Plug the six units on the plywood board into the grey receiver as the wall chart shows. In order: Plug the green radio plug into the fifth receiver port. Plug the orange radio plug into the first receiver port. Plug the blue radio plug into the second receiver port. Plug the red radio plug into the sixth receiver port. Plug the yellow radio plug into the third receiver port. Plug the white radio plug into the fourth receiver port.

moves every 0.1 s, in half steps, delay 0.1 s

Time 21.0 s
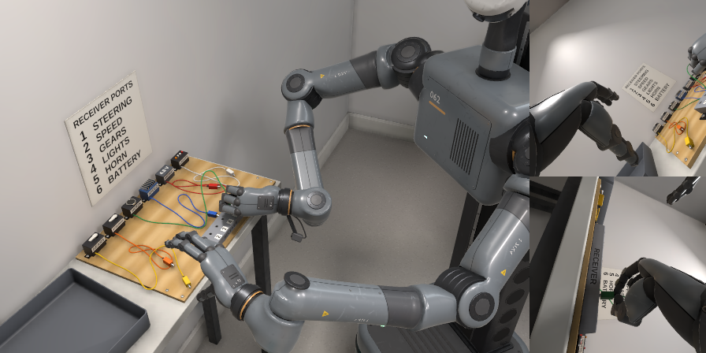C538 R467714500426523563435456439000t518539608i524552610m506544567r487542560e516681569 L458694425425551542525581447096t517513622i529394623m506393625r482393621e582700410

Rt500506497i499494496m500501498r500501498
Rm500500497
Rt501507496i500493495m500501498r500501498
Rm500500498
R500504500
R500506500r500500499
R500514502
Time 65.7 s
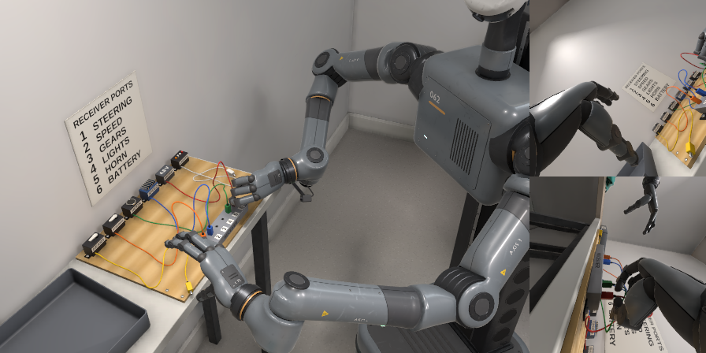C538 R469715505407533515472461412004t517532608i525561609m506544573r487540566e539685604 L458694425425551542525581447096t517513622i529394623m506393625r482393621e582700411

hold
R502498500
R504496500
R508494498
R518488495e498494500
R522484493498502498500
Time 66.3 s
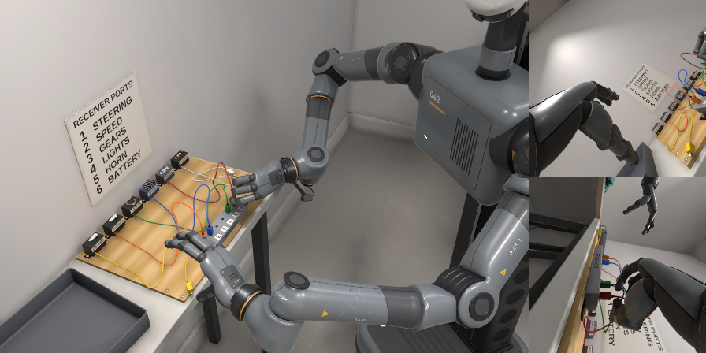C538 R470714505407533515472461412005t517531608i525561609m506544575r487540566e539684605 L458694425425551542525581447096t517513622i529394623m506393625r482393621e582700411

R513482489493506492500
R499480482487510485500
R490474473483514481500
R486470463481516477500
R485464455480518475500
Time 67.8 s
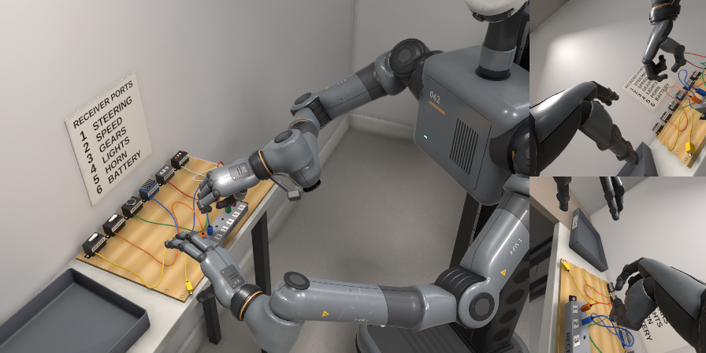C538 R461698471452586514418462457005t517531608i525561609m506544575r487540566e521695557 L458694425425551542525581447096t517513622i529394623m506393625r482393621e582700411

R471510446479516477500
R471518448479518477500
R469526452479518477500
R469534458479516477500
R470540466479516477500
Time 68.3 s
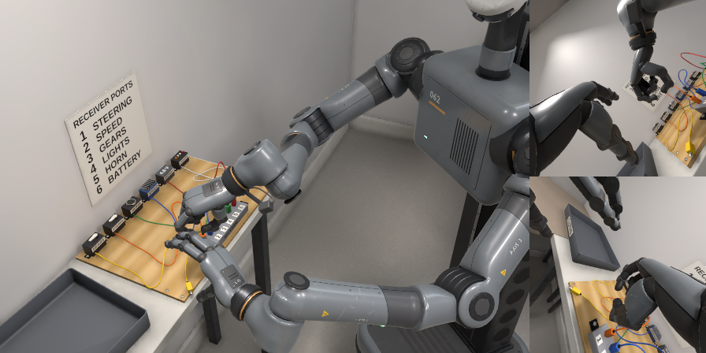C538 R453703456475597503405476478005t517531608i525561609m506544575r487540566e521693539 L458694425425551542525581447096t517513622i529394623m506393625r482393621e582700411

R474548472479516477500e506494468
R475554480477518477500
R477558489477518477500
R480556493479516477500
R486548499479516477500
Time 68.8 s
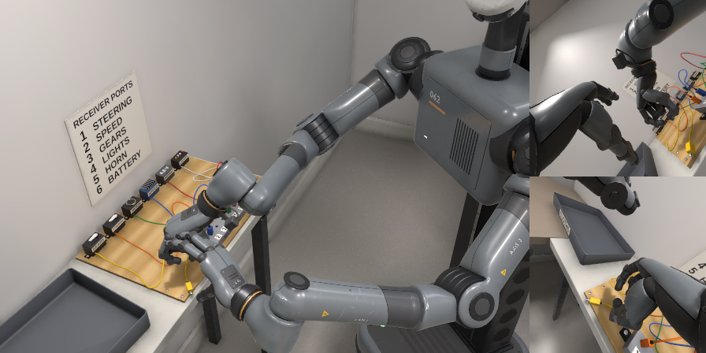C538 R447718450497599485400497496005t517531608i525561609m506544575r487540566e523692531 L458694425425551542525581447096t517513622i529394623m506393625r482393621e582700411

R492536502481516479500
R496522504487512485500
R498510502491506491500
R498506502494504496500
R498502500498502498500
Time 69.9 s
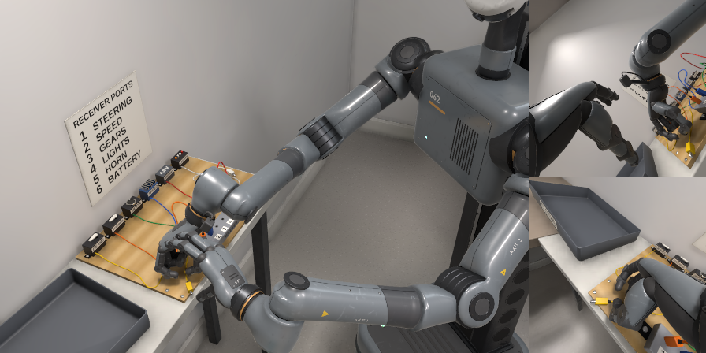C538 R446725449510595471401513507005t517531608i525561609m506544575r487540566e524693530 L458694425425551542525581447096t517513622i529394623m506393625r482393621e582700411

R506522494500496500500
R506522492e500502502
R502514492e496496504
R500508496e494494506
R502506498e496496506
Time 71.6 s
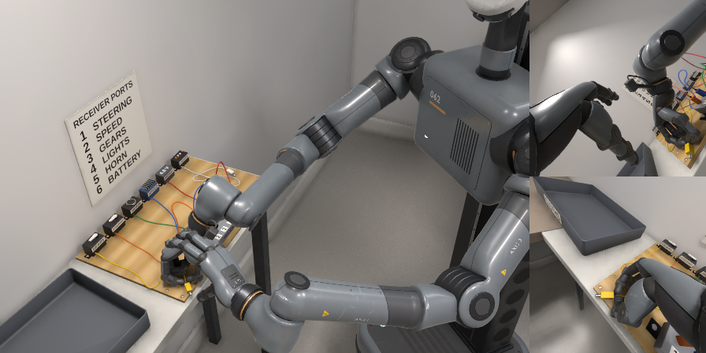C538 R447730448511595471401512505000t517537608i524552609m506544575r487540566e524693531 L458694425425551542525581447096t517513622i529394623m506393625r482393621e582700411

Ri500495499
Rt500501499i500499499
Rt500504498i500496497m500500499r500500499
Rt501506497i500494496m500500497r500500497
R498502504t501507497i500493496
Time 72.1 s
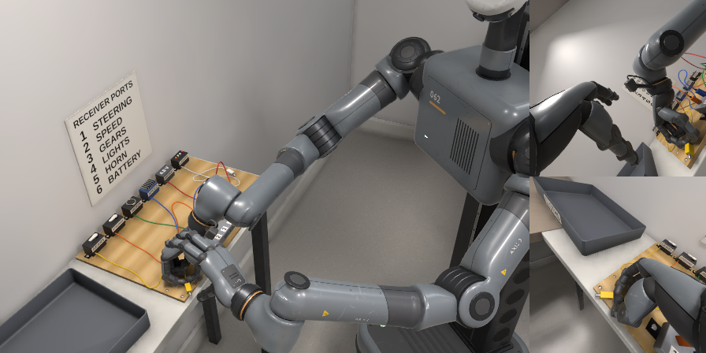C538 R447730448511595471401513505000t518537608i524551609m506544574r487540566e524693531 L458694425425551542525581447096t517513622i529394623m506393625r482393621e582700411

R495498510m500500497r500500497
R491494521m500500497r500500497
R488486529i499495497m500500497
R488476535504496504500t500504498i500496498m500500497r500500497
R485468541509492513500i500497498m500500497
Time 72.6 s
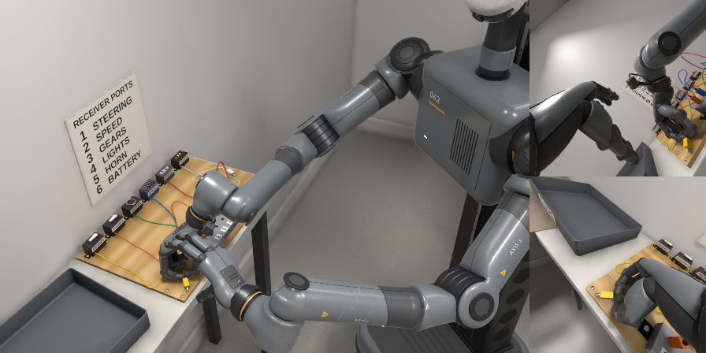C538 R445728453510595472401512505000t518537608i524550609m506544569r487540561e523693535 L458694425425551542525581447096t517513622i529394623m506393625r482393621e582700411

R488464531513490519500m500500497r500501498
R495464514517488521500m500500499
R500474502515488517500r500501500
R500488498
hold
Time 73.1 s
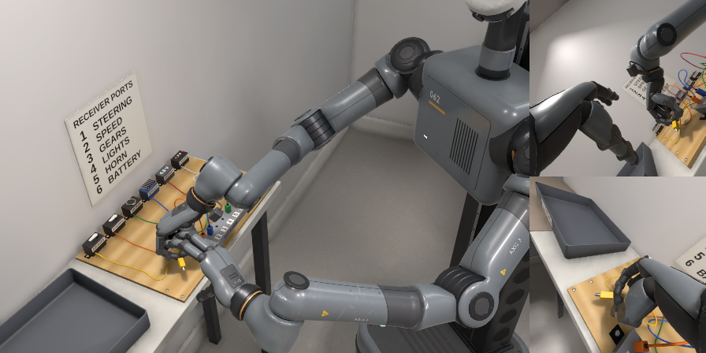C538 R442720458498599484400497496000t518537608i524551609m506544567r487541559e521693540 L458694425425551542525581447096t517513622i529394623m506393625r482393621e582700411

hold
hold
R502500500
R502494500502498504500
R502484500507494510500
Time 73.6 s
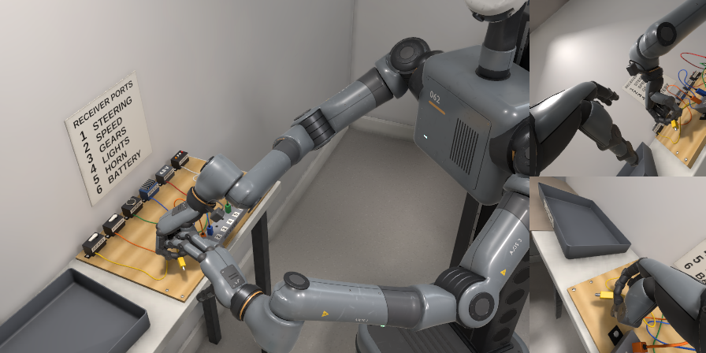C538 R442719458497599484400496495000t518537608i524551609m506544567r487541560e521693540 L458694425425551542525581447096t517513622i529394623m506393625r482393621e582700411

R504472498513490517500
R508460498517486523500
R512452499520484525500e489486517
R514446501520484527500e487482517
R518442505520484527500
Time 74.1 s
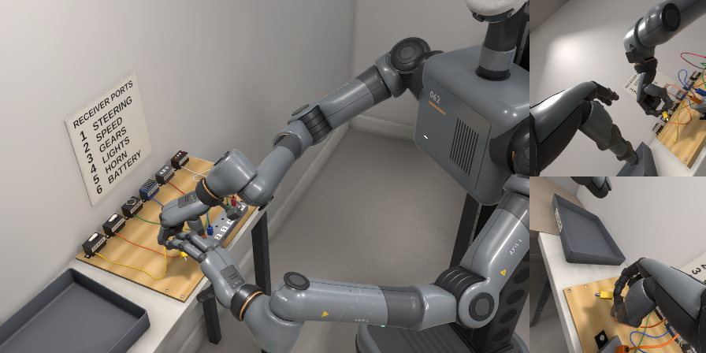C538 R444708459477597499405477480000t518537608i524551609m506544567r487541560e519690543 L458694425425551542525581447096t517513622i529394623m506393625r482393621e582700411

R522442507520484527500
R525446512520484525500
R529448516520484525500
R533456524520484525500i500496498
R536464530520484525500
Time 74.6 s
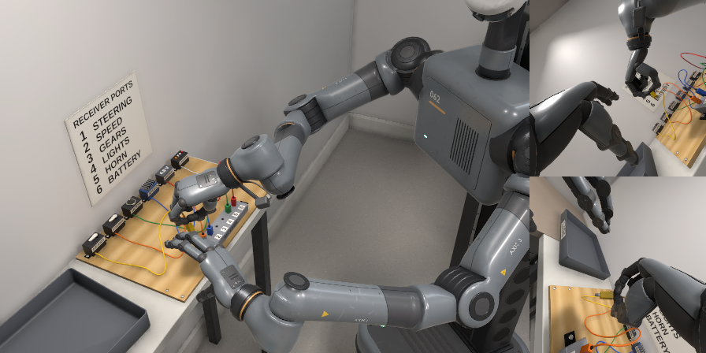C538 R451693463452587511418460460000t518537608i524551609m506544567r487542560e517688552 L458694425425551542525581447096t517513622i529394623m506393625r482393621e582700411

R540476537520484525500t500505498i499495497m500500499r500500499e499494556
R539490543520484525500t500506498m500500498r500501498e502496564
R535504546520484527500t500507497i499494496m500500497e508500567
R529520546520486527500m500501498r500501498e514504571
R521532545520486525500m500501498
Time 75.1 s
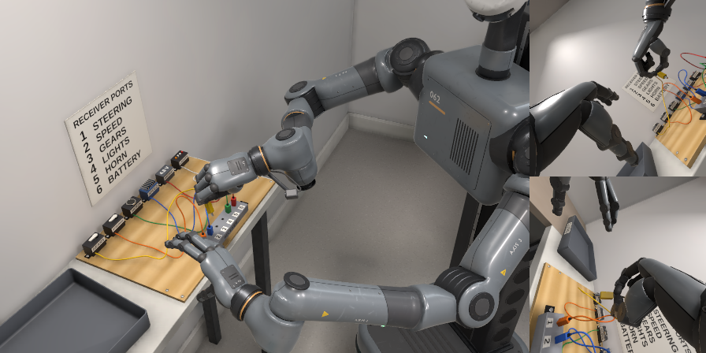C538 R460691475429569518437451440000t518538608i524551609m506544564r487542558e519687569 L458694425425551542525581447096t517513622i529394623m506393625r482393621e582700411

R513540543518484525500
R506546538518484525500t500506497
R502550534520484525500t500505498i499495497
R496548528520484525500
R495540522520484527500t500503499i500496498m500499501r500500501
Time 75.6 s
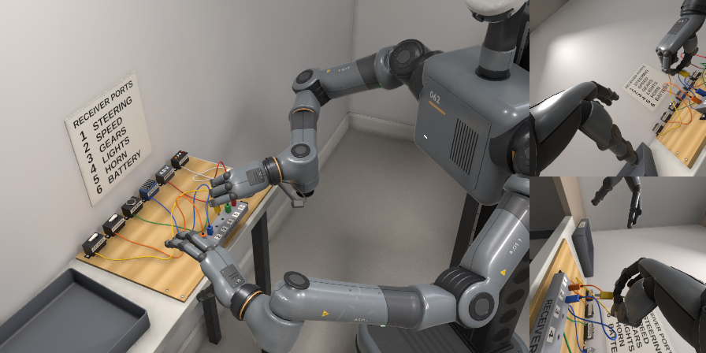C538 R461702484413546517459451423000t518538608i524551609m506545563r486543557e525687585 L458694425425551542525581447096t517513622i529394623m506393625r482393621e582700410

R493528514517486523500m500499503r500499502e507488522
R496518508513490515500
R498510504507494508500r500499502
R500504502504496506500m500500502
hold
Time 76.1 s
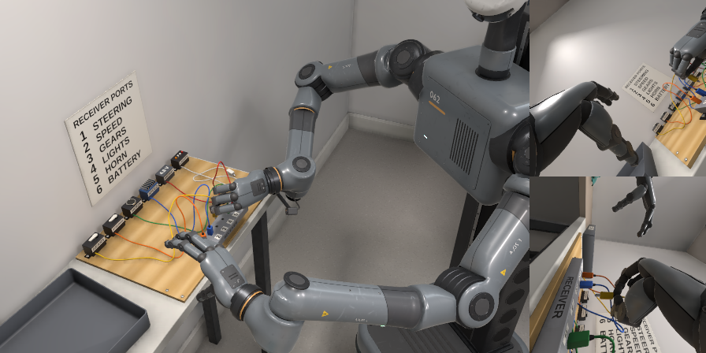C538 R460706486406531513473455415000t518537608i524551610m506544566r487542559e526686588 L458694425425551542525581447096t517513622i529394623m506393625r482393621e582700410

hold
R498500500
hold
hold
hold
R502504500504500498500
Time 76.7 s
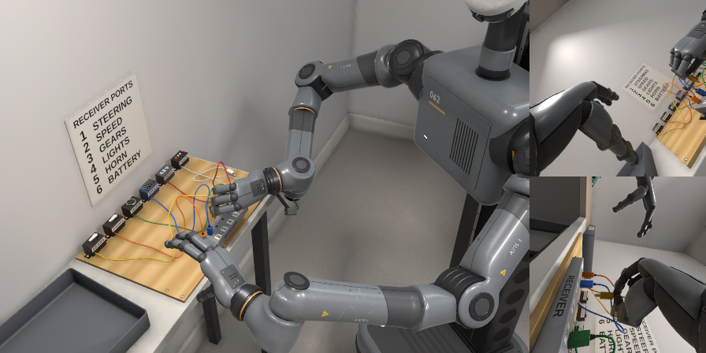C538 R460706486406531513473455415000t518537608i524551610m506544568r487541560e526686588 L458694425425551542525581447096t517513622i529394623m506393625r482393621e582700411

R502510500506500496500
R500520500506500496500
R500528500506500496500
R500526502
R500518500
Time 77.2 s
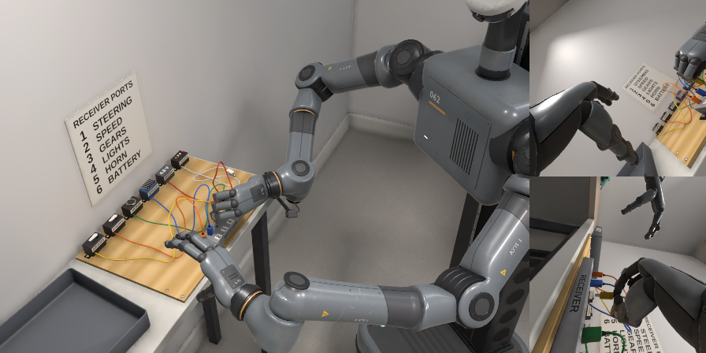C538 R460712486407533515472460413000t518537608i524551610m506544568r487541560e526687588 L458694425425551542525581447096t517513622i529394623m506393625r482393621e582700411

R500512500
R500508500
hold
R500504500
R500504500t500504498
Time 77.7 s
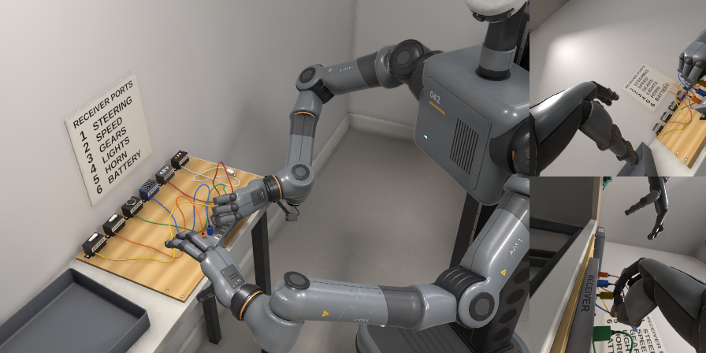C538 R460714486407533515472460413000t518537608i524551610m506544568r487541560e527688587 L458694425425551542525581447096t517513622i529394623m506393625r482393621e582700411

Ri500495497m500500499
Rt500505497m500500498r500500499
Rt500506497i499494496m500500497r500501498
hold
Rt501507497i500493496m500501498r500501498
hold
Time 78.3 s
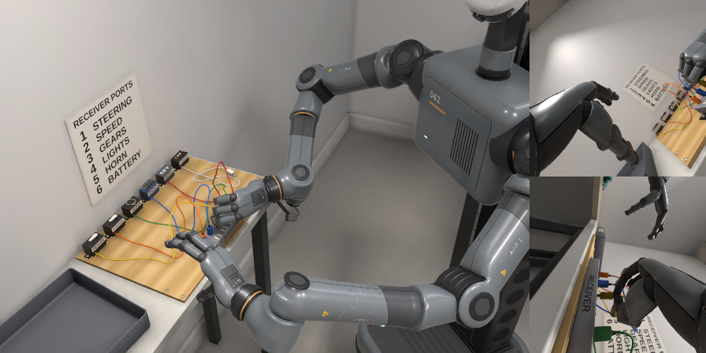C538 R460714486407533515472460413000t518538608i524551609m506545564r486543557e527688587 L458694425425551542525581447096t517513622i529394623m506393625r482393621e582700411

R500504500
R500508500
R500514502
R500522504
R500526504
R498526504
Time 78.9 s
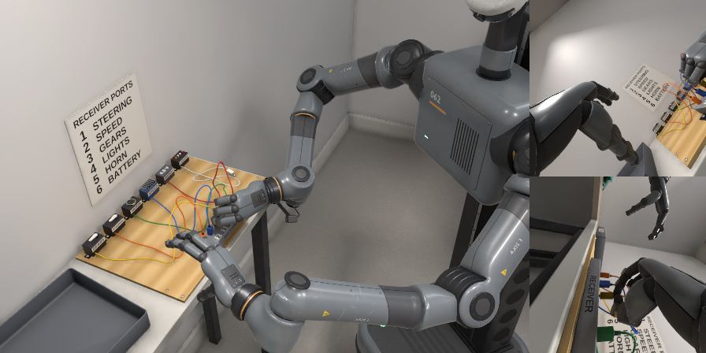C538 R460715486406532515472460413000t518538608i524551609m506545564r486543557e527689587 L458693425425551542525581447096t517513622i529394623m506393625r482393621e582700411

hold
hold
R500510502m500500499
R500502500e496492500
R500500500
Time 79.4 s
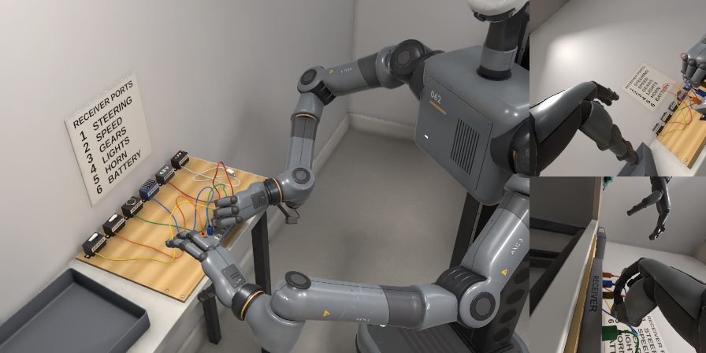C538 R460716486407533515472460413000t518538608i524551610m506545563r486543557e527688587 L458694425425551542525581447096t517513622i529394623m506393625r482393621e582700411

R500500500
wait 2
Rt500505497i499494496m500500501
Rt500501498i500501498m500499505r500499504
Rt500495499i501508499m500497508r500500506
Rt500494500i501510500m500499508r500498509
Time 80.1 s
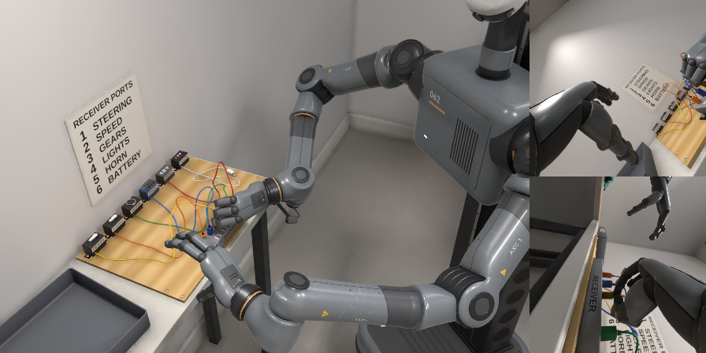C538 R460716486407533515472460413000t518537607i524553608m506544567r487542560e527688587 L458694425425551542525581447096t517513622i529394623m506393625r482393621e582700411

Rt500493500i501509500m500500506
Rm500501505
Rt499498500i500501500
hold
R502498500
R504494500t500501500
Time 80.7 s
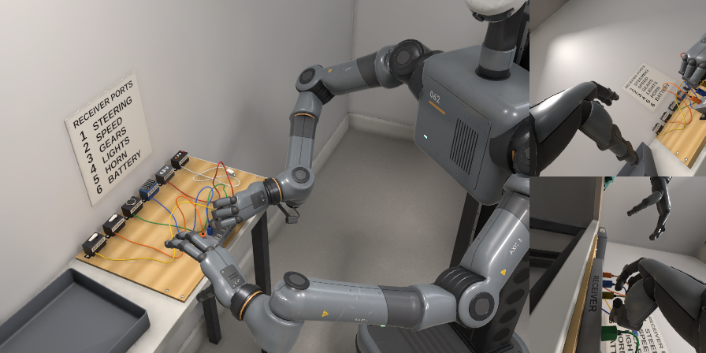C538 R460716486407533515472460413005t517531607i525561609m506544575r487540566e527688587 L458694425425551542525581447096t517513622i529394623m506393625r482393621e582700411

R510492499
R522488497
R522482493498502496500
R513478489495504490500
R505468486489508481500
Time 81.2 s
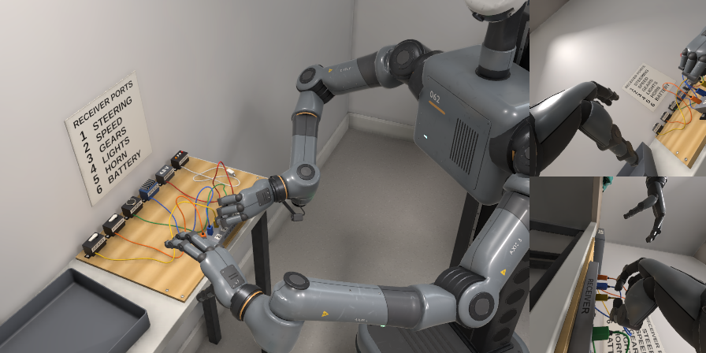C538 R464712485408535515470460413004t517532607i525561609m506544575r487540566e526688587 L458694425425551542525581447096t517513622i529394623m506393625r482393621e582700411

R501454490486510475500
R502448504486512471500
R504448528484512469500e495468518
R503454550484512469500
R500466564484512471500
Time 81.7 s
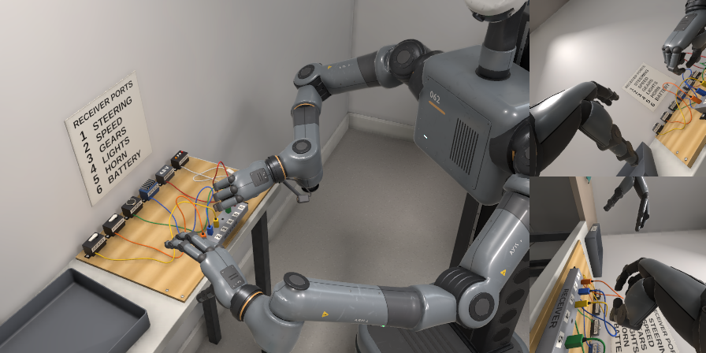C538 R465701488421559517452458423004t517532607i525561609m506544575r487540566e525682590 L458694425425551542525581447096t517513622i529394623m506393625r482393621e582700411

R500480570484512471500
R498488572484512469500
R497496574486512469500
R497502574486512471500
R495506574484512471500
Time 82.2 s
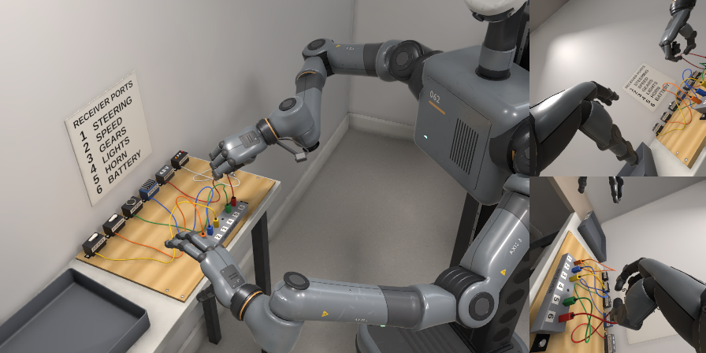C538 R465698508443581514433464435004t517532607i525561609m506544575r487540566e534671606 L458694425425551542525581447096t517513622i529394623m506393625r482393621e582700411

R495512574484512469500e543434547
R494516572484512469500e542428541
R494520570486512471500e542426533 L500500500
R494526570486512471500e541430525
R492528568484512469500
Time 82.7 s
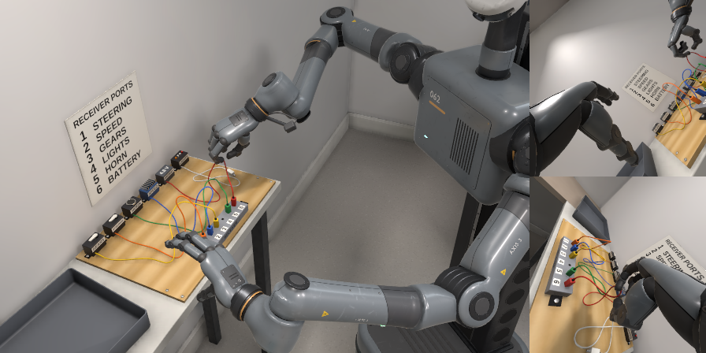C538 R464703527470595505418476448004t517532607i525561609m506544575r487540566e546652616 L458694425425551542525581447096t517513622i529394623m506393625r482393621e582700410

R490534564484512469500
R488542561484512471500
R489550555484512471500
R487556547484512469500
R486554537486512469500
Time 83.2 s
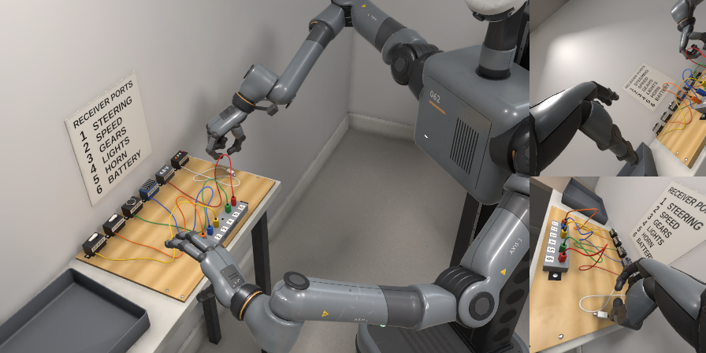C538 R463714543498600491409494460004t517532607i525561609m506544575r487540566e550645617 L458694425425551542525581447096t517513622i529394623m506393625r482393621e582700411

R489550523486512471500
R493538512488510475500
R498522506491508481500
R500510502495504488500
R500504500496502494500
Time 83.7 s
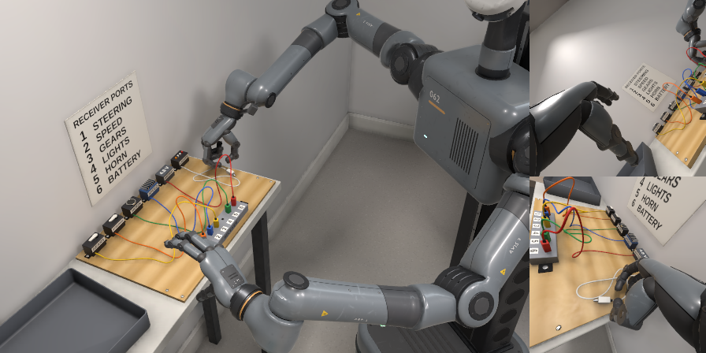C538 R461725547519596479406511468004t517532607i525561609m506544575r487540566e547653616 L458694425425551542525581447096t517513622i529394623m506393625r482393621e582700411

R500502500498502498500
hold
hold
hold
R498512502500502500500
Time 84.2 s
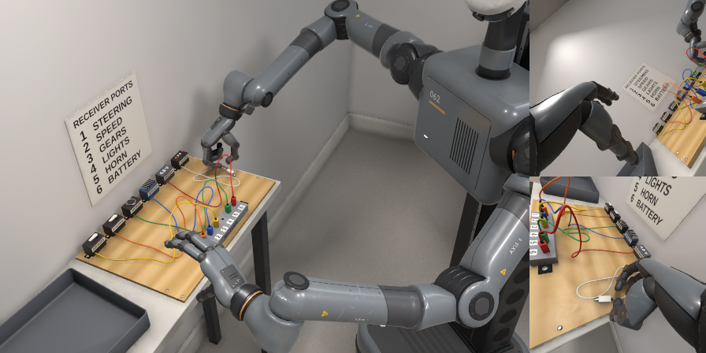C538 R461725547521595477406513469004t517532607i525561609m506544575r487540566e546653616 L458694425425551542525581447096t517513622i529394623m506393625r482393621e582700411

R498522504500506500500
R500522502
R504514496
R504508496
R502506498
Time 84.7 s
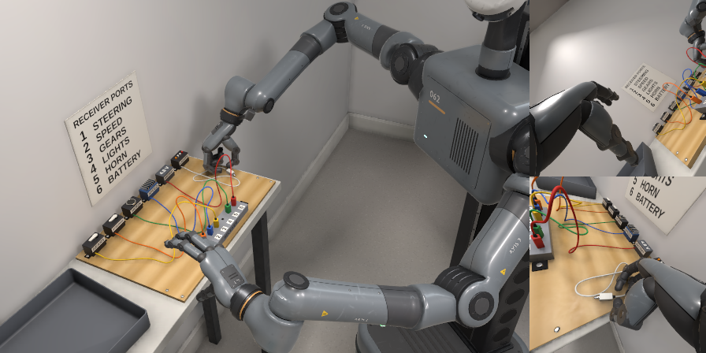C538 R461730547520595477405513471004t517532607i525561609m506544575r487540566e546655616 L458694425425551542525581447096t517513622i529394623m506393625r482393621e582700411

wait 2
Rt500502500i500498500
Rt500504500i499496500
hold
Rt500504500i499496500
Rt500503500i499496500
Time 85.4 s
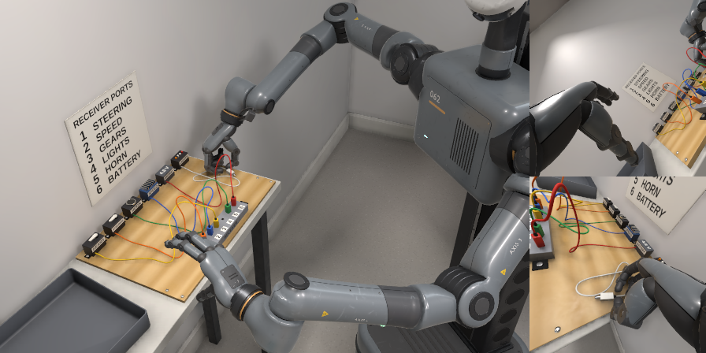C538 R461730547520595477405513471000t517535607i525557608m506544575r487540566e546656616 L458694425425551542525581447096t517513622i529394623m506393625r482393621e582700411

Rt500503500i499496500
Rt500503500i499496500
Rt500503500i499496500
Rt500504500i500496500
Ri500496499
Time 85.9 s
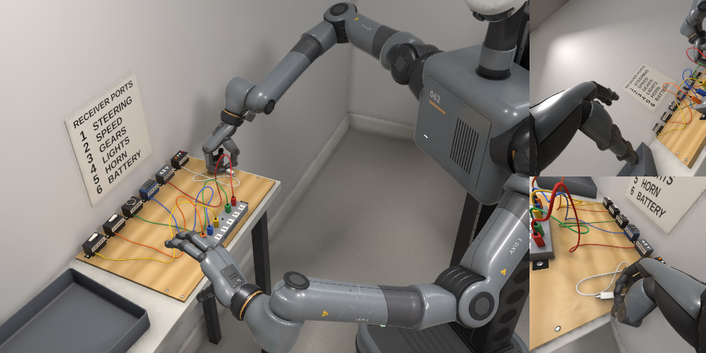C538 R461730547520595477405513471000t517538608i524552609m506544575r487540566e546656616 L458694425425551542525581447096t517513622i529394623m506393625r482393621e582700411

Rt500501499i500499499
Rt501504498i500496498m500500499r500500499
Rt501506497i500494497m500500497r500500497
Rt501507497i499493496
Rm500500497r500500497
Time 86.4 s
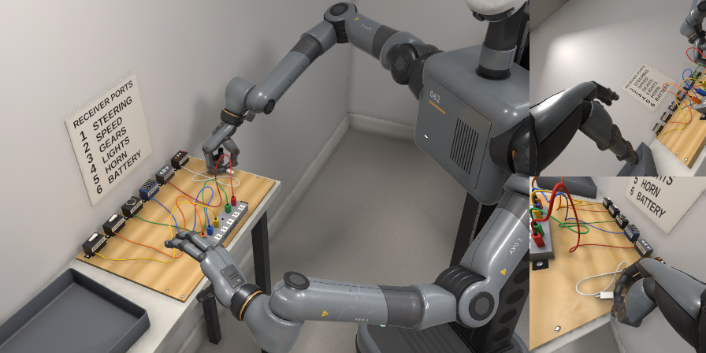C538 R461730547520595477405513471000t517538608i524551609m506544573r487540564e546656616 L458694425425551542525581447096t517513622i529394623m506393625r482393621e582700411

R500496500m500500497r500500497
R498488502502500500500m500500497
R496470504507500508500t501506497i500495497m500500497r500500497
R496454504515500515500t500504498i500497498m500500497r500500497
R500456502523500519500t500503498m500500497r500501498
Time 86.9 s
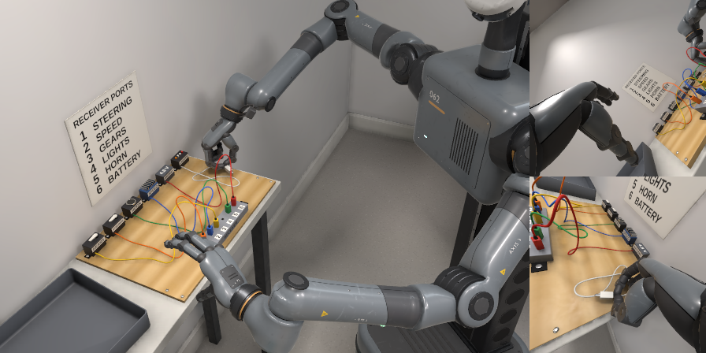C538 R460724548515597483404509472000t518538608i524551609m506544568r487541560e547652617 L458694425425551542525581447096t517513622i529394623m506393625r482393621e582700411

R500464500523502519500
R500482500513502513500
R500494500504500504500r500500501
Rm500500501
hold
